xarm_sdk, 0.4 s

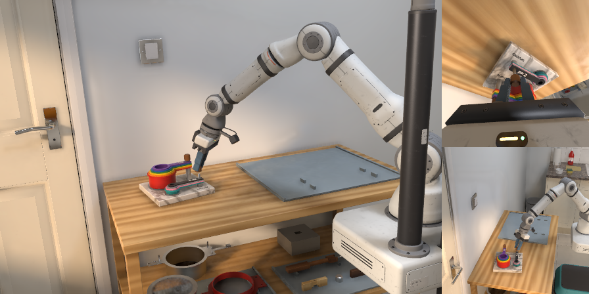R 569 448 96, 26 29 -92, -75 67 0, 21. Base. Camera -833 854 571, 91 -32 -27, -34 -94 -6
arm.set_servo_cartesian([568.5, 447.9, 96.1, 179.8, 22.8, -131.8])
arm.set_gripper_position(163)
base.move(0.0, 0.0, 0.0)

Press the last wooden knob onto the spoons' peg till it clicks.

arm.set_servo_cartesian([569.4, 446.7, 93.9, 179.8, 23.0, -131.8])
arm.set_gripper_position(83)
base.move(-0.1, 0.0, 0.0)
